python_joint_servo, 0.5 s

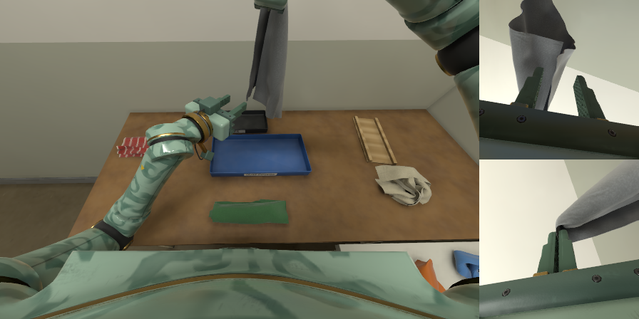R joints 107 17 -70 106 91 -138 46, 568 -66 469, 88 -13 -46, -43 18 -88, 3. L joints 26 15 -35 132 27 -67 35, 494 15 262, 80 -56 -18, 57 82 0, 44. Torso joints 324. Base. Head 0 58. Camera 140 0 545, 53 0 -85, 0 -100 0
right.servo_j([1.867, 0.304, -1.223, 1.844, 1.593, -2.409, 0.809])
right.gripper.move(0.003)
left.servo_j([0.447, 0.270, -0.618, 2.298, 0.469, -1.167, 0.618])
left.gripper.move(0.044)
torso.move(0.324)
base.move(0.000, 0.000, 0.000)
head.move(0.002, 1.012)

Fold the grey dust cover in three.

right.servo_j([1.866, 0.304, -1.223, 1.844, 1.592, -2.409, 0.809])
left.servo_j([0.512, 0.207, -0.647, 2.146, 0.430, -1.091, 0.585])
left.gripper.move(0.041)
head.move(0.003, 1.012)
